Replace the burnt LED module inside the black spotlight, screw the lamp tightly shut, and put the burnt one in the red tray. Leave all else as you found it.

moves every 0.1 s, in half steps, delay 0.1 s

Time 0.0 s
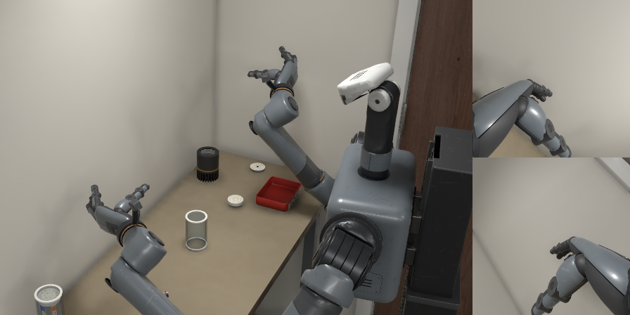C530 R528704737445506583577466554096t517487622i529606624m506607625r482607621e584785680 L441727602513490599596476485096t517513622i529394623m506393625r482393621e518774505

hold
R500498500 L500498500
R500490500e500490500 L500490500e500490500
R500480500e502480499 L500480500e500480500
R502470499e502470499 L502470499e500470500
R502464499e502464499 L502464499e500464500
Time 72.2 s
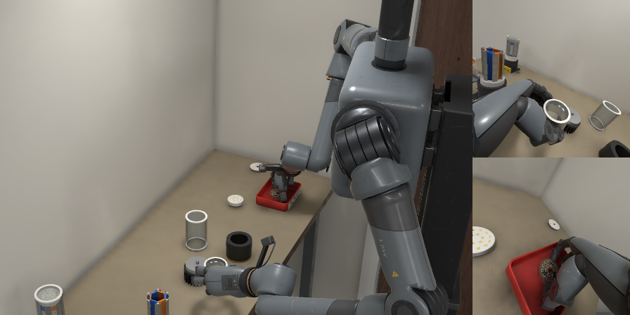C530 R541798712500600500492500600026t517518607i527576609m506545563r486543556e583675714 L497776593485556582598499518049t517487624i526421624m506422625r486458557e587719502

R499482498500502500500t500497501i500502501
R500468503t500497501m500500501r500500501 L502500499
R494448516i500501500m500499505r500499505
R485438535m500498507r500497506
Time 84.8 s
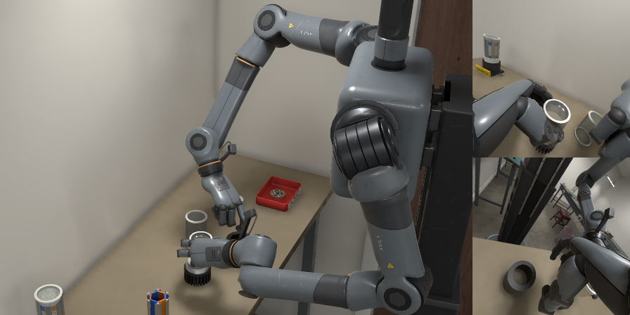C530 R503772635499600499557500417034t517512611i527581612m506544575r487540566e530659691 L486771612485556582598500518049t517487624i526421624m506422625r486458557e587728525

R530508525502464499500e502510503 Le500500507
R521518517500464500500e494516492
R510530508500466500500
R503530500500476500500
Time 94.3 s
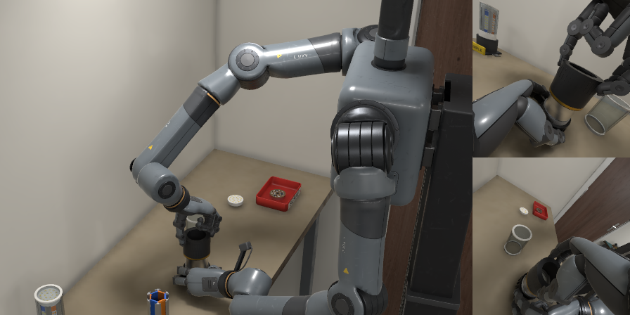C530 R482768617501600500580500560059t517510624i527585625m506586625r486542556e513668645 L485794615485551585598499518060t517491624i527414625m506414624r487458556e564730518

R500534500t502526496e509536496
R500528500t502528496m500486498e508528494
R500520500t502532494i499483498m500484497e505518494
R502514499501500502500t503535493i499482498m500482496e504516499
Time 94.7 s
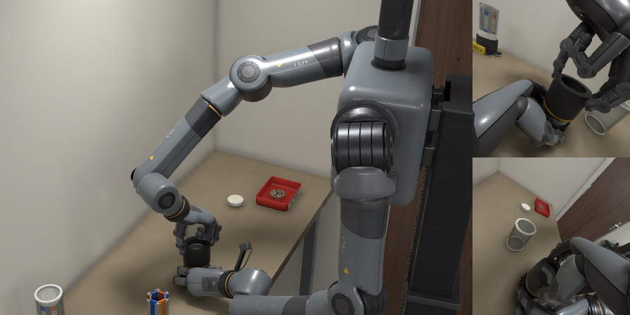C530 R482774616501600500580500560060t517509623i527585625m506586625r486542556e514675644 L485794615485551585598499518060t517491624i527414625m506414624r487458556e564730518

R500510500501502502500t503536492i499481498e503510498
R501506502500510500500i499482498
R500504503500524500500t504535493m500483497
R500504503500548500500t505534494i499483499
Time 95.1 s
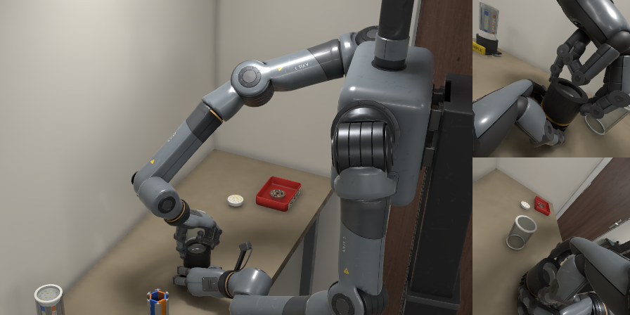C530 R482776616500600500581500558059t515509623i527584625m506586624r486542556e515677643 L485794615485551585598500518060t517491624i527414625m506414624r487458556e564730518

R500502503500572500500
R498502501500590500500t505531495i499485499m500485498 Lt504462491r500499500
R498502501502602499500t504530495
R497502502502608499500
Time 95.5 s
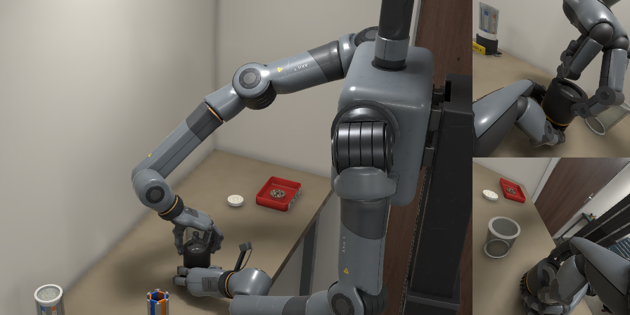C530 R482776616500600500599500514059t516510623i527585625m506586625r486542556e517682649 L485794615485551585598500518060t517491624i527414625m506414624r487458556e564730518

R497502502500608500500
R497500502500610500500t504532495i499483499m500484497
R497500502500610500500t504533494m500483497
R497500502500608500500i499482498e542488598
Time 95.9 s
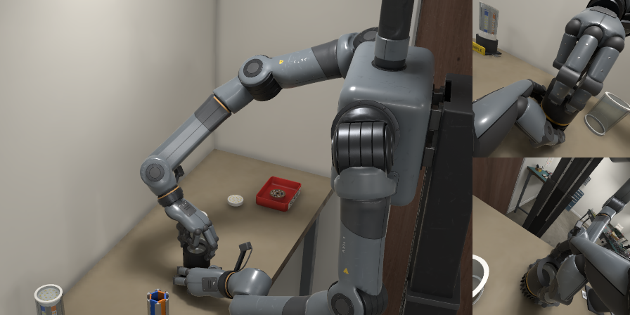C530 R483777616500600500579500439059t517510623i527585625m506586625r486542556e521683667 L485794615485551585598500518060t517491624i527414625m506414624r486457556e564730518

R497500502500608500500t503534493i499481498m500482496
R497500502502610499500t503535493i499480498m500481496
R497500502502610499500
R497500502500610500500t502535493m500482497
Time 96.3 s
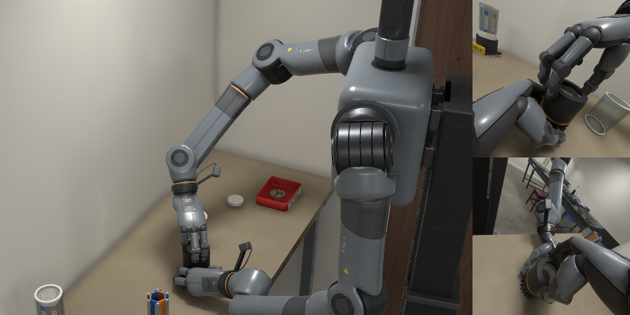C530 R483777616501600500512500401059t518510624i527585625m506586625r486542556e531680686 L485794615485551585598500518060t518491624i527414625m506414624r486457556e564730518

R497500500500610500500
R498502494500608500500t502534493i499482498m500483497e451408468
R498502494499608498500
R496502501502610499500t503534494i499484498m500485497e448450436
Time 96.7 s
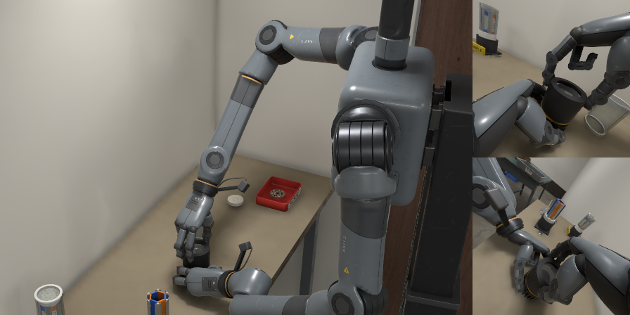C530 R483777615500600499437499422059t517509624i527584625m506585625r486542556e529667689 L485794615484551585598500518060t517490624i527414625m506414625r486457556e564730517

R497502502503610500500t503533494e483516473
R500502507504608499500t503532495i499486499m500486498e507560500
R503504508503606498500t503531495i499487499m500487498
R503504505502608496500t503530495i499487499e495566465
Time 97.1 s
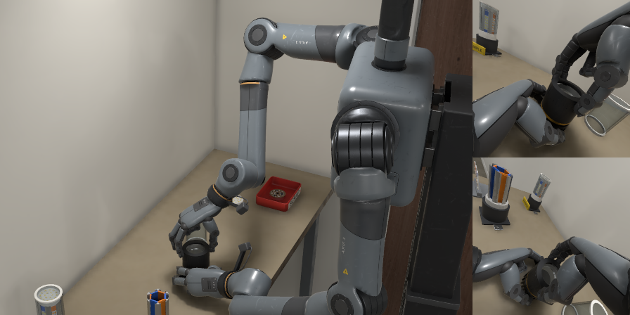C530 R482776616499600499400499491059t517508624i527584625m506585625r486542556e524666682 L485794615485550585598500518060t518490624i527414625m506414625r486457556e564731518

R502506503502608496500
R504506502503608498500e496566449
R506506501503604498500t502532495i499486499
R504506502500586497500e501550456
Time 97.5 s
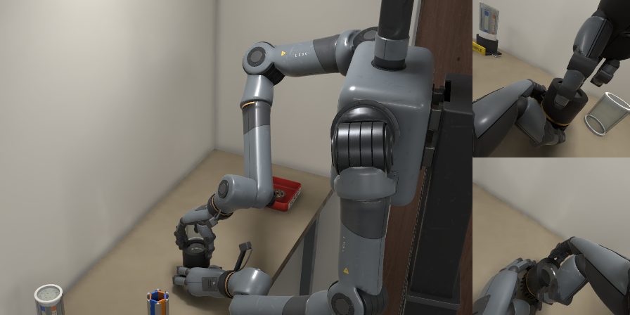C530 R482776616499600500424499565059t517509624i527584625m506585625r486542556e523680674 L485794615484551585598500518060t518491624i527414625m506414625r486457556e564730518

R504506502499562496500
R504506502500534497500 L500500500502500499500
hold
hold
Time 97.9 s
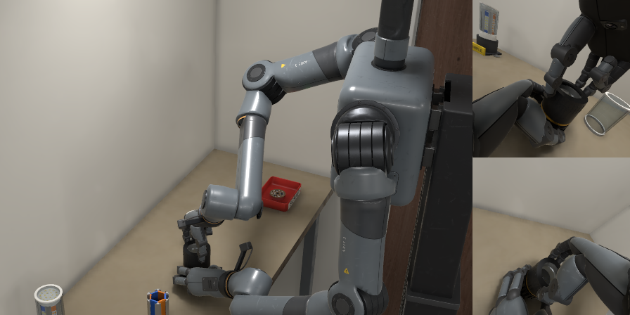C530 R483776616499600501462499593059t517509624i527584625m506585625r486542556e523688667 L485794615484550585598500518060t517491624i527414625m506414625r486457556e564730518

R500506500498498497500t501525497i499489499m500489498
R499506498498496497500t500509500i500496500m500496500
R499506498499492498500t500499500i500501500m500501500
R499506498497484500500t500499500i500502500m500502500
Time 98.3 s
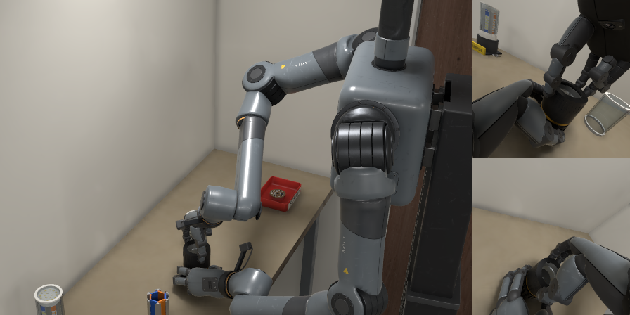C530 R483776616500600501462499593060t517508624i527584625m506585624r486542556e523688666 L485794615484550585598500518060t517491624i527414625m506414625r486457556e564730518

R500504500497468500500t500499500i500502500m500502500
R500502500497446500500t500499500i500503500m500503500e497470527
R500500500498420501500t500495500i501505500m500505500r500499502
R498498501498402501500t500492500i501508500m500508500r500499505e499440547
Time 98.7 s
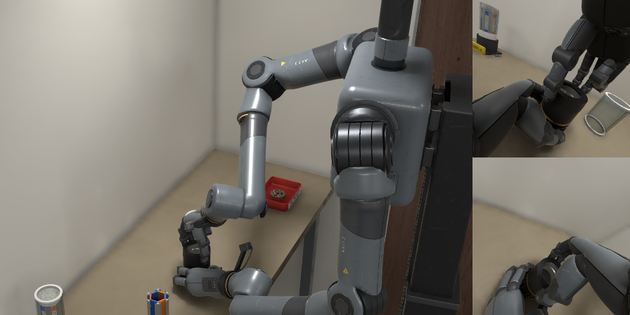C530 R482777616500600500442500581065t518505624i527587625m506587625r486542556e523685670 L485794615484550585598500518060t517491623i527414625m506414625r486457556e564730518

R500498500498392501500t499493500i500505500m500505500r500499505
R499498498498388501500t499498500r500499505e507434549
R499498498497388502500r500499505
R499496498496388501500t500502500r500499505e517452542
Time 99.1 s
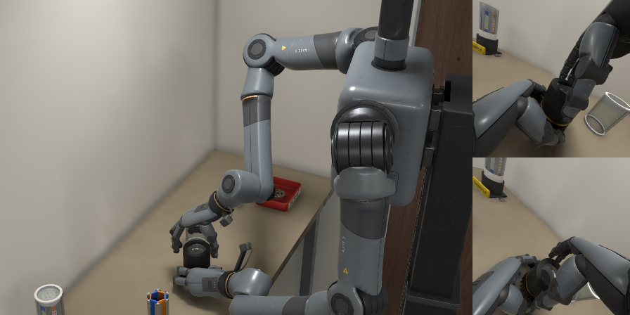C530 R482777616500600501402499518079t517498624i528593625m506594625r487541561e523672679 L485794615484550585598500518060t517491623i527414625m506414625r486457556e564730517

R500498500497390500500
R500498500498390501500t500501500r500500502
R501498502498388501500
R502498506498388501500
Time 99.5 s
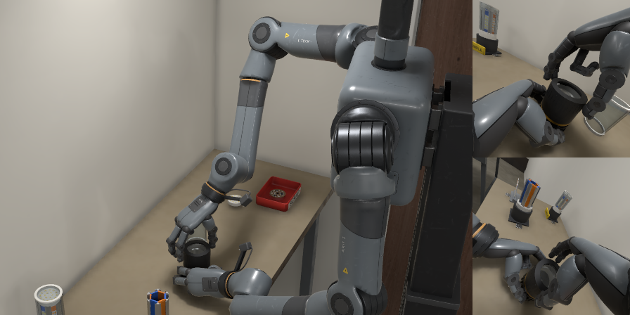C530 R482777615499600500420500440077t517500624i528593625m506594625r487540566e527666687 L485794615484550585598500518060t517491623i527414625m506414625r486457556e564730518

R499498506498390501500
R498500504497390500500
R498498501497390500500
R499498498497390500500
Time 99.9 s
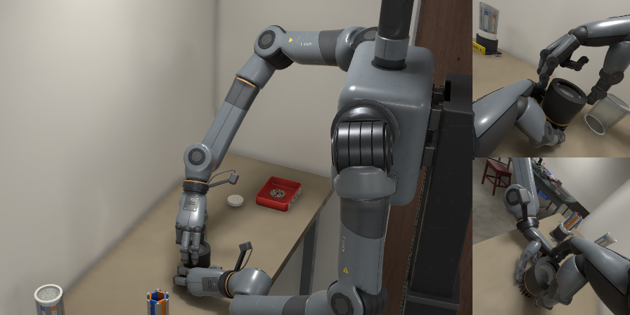C530 R482777616499600501489501401077t517500624i528593625m506594625r487540566e530674688 L485794615484550585598500518060t517491623i527414625m506414625r486457556e564730518

R498498497498390501500
R498498497498390501500
R500500497500390500500
R500500497500388500500
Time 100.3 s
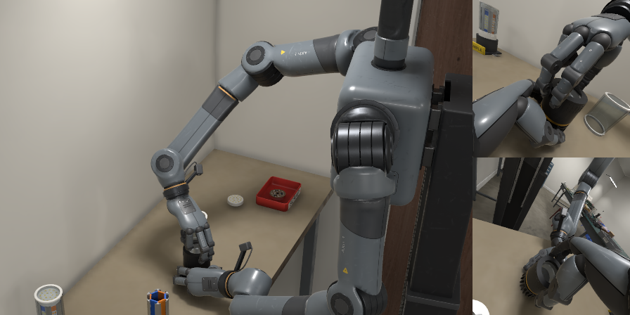C530 R482777617499600500565500424077t517500624i528593625m506594625r487540566e522678672 L485794615484550585598499518060t517491623i527414625m506414625r486457556e564730518

R500500497500388500500
R500500497500390500500
R500498497498390501500
R502498499498394501500
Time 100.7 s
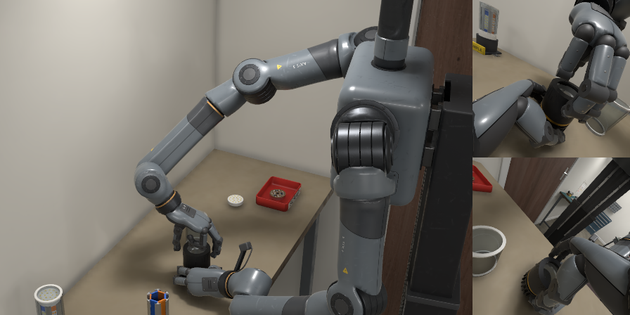C530 R482777617500600500600500496077t517500624i528593625m506594625r487540566e516680651 L485794615484550585598499518060t517491623i527414625m506414625r486457556e564730518

R502500499500412500500e494484463
R500500497500436500500
R500500497500466500500
hold
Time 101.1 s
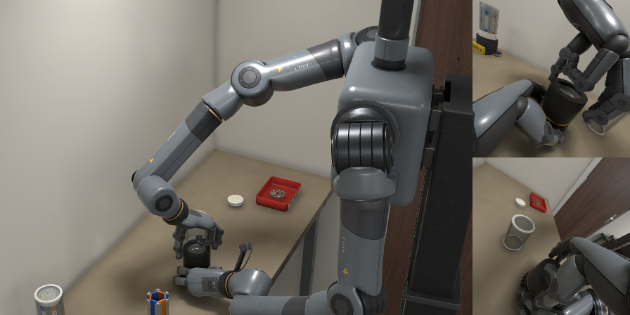C530 R482777617500600499582500557077t517500624i528593625m506594625r487540566e515677643 L485794615484550585598500518060t517491623i527414625m506414625r486457556e564731518

hold
hold
R499498498500502500500t500505500i499494500m500494500
R498498497t500511500i499489500m500489500
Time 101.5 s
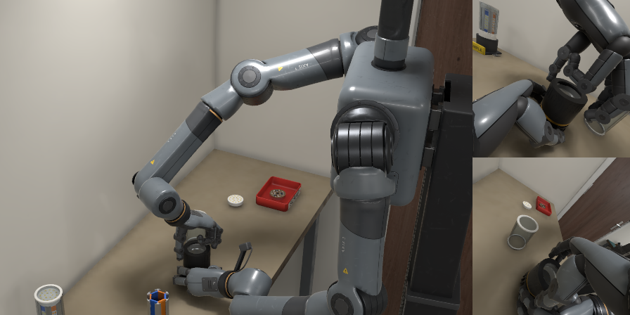C530 R482777617500600500579500561077t517500624i528593625m506594625r487540566e515676642 L485794615484550585598500518060t517491623i527414625m506414625r486457556e564730518

R498498497501504502500t500505500i500498500m500498500
R500500497500508500500t501517499i500493500m500493499r500500498
R500500500500512500500t502528497i499488500m500487498r500500497
R500500500500520500500t502537494i499481499m500481497
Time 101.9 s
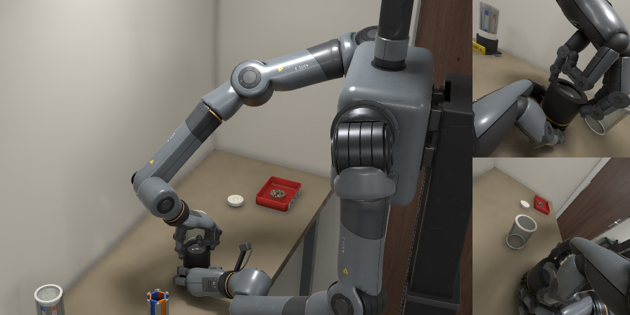C530 R481777616500600500582500557061t517509624i527587625m506588624r487540566e515677642 L485794615484550585598499518060t517491623i527414625m506414625r486457556e564730517

R500498500500540500500r500500497
R500498500502562499500t503538491i498479497m500478495r500500497
R500500500502582499500t504537491m500478496 L500500500
R500500500500598500500m500479496r500500497
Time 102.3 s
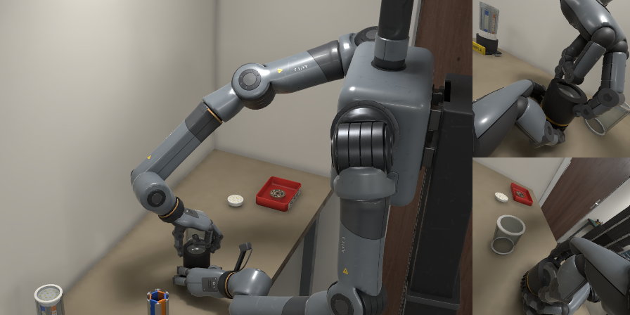C530 R482777616500600501597500525059t515511624i527585625m506587624r487540562e516680645 L485794615485550585598499518060t517491623i527414625m506414625r486457556e564730517

R500498500500606500500t505534493i499481498m500480496
R498498501499608498500t504530495i499484499m500483497r500501497
R497498500499608498500t503524497i499487499m500486498
R497498500502606499500t502518498i499489500m500489499r500501498
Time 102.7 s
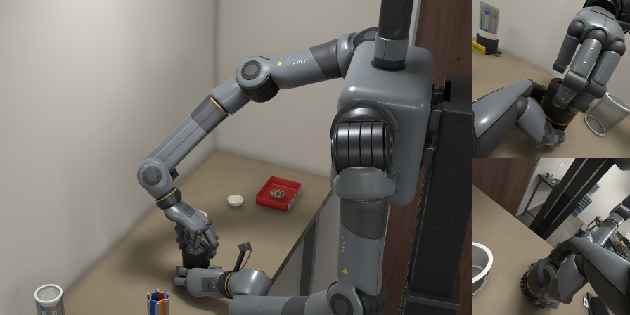C530 R482777616500600500586500449059t517510624i527585625m506587625r487541559e519682661 L484794615485550585598499518060t518491624i527414625m506414625r486457556e564730517

R499498498502606499500t501514499i499491500m500490499r500501498
R497498500500608500500t501514499
R497498500500608500500t500519498i499488499m500488498r500501499
R497498500500608500500t501530495i499483498m500484497r500501500
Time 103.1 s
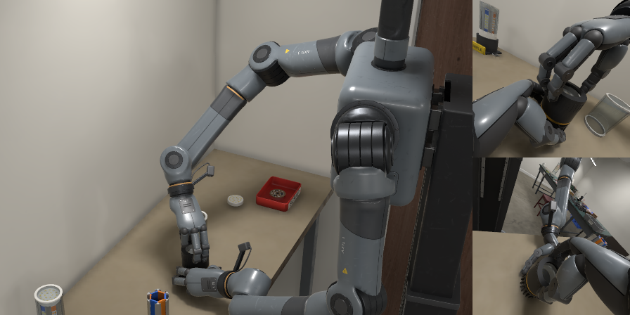C530 R482777616501600501523501403060t518509624i527586625m506587625r487542557e527680681 L484794615485550585598499518060t518490624i527414625m506414625r486457556e564730517

R497498500500608500500t501537492i499480498m500481496
R499498496500608500500i499481498
R500500490500608500500t501535493i499482498m500483497
R499500491500608500500t502533493i499484498e432408431
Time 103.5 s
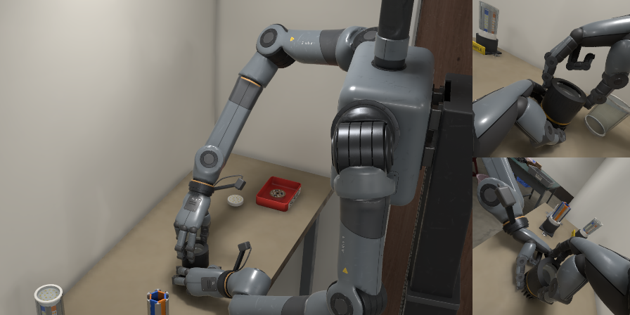C530 R483777616501600500446500416059t517509624i527584625m506586624r486543557e532672691 L484794615485550585598499518060t518490623i527413625m506413625r486457556e564730517

R495498496500608500500t503531495i499486499m500486498e451450437
R496498501503608500500t503527496i499489499m500488498e484510474
R499500506503608500500t503524497i499491499m500490498e510562503
R503502508504606499500t503521498i500493499m500491499
